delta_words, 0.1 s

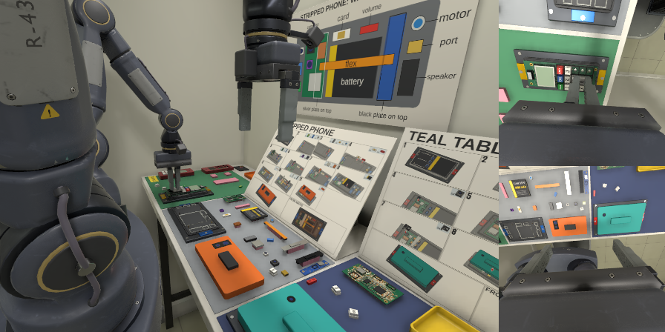R 23 53 413, 0 100 0, 50 0 -87, 110. L -245 306 802, 0 100 0, -87 0 -49, 8. Base. Camera 348, 1 28 96, 100 -3 0

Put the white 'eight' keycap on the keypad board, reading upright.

R right 0 tipaway 0 L right 0 open 15 B500500500
